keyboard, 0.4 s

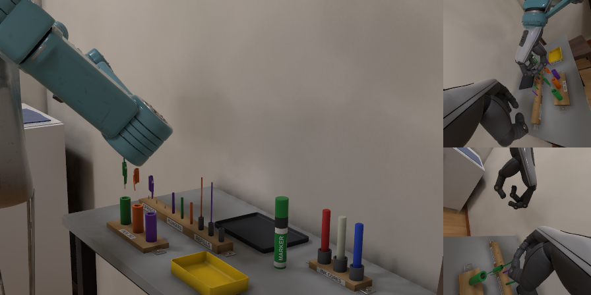R -207 410 1556, 13 99 8, 35 -12 93, 0, tips 18 38 106, 19 52 108, 7 45 65. L -282 377 1681, 11 99 -3, -96 11 26, 5, tips 18 -32 106, 18 -61 108, 6 -43 74. Base. Camera 1384, 0 26 97, 100 -1 0

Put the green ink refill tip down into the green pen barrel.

R> f31
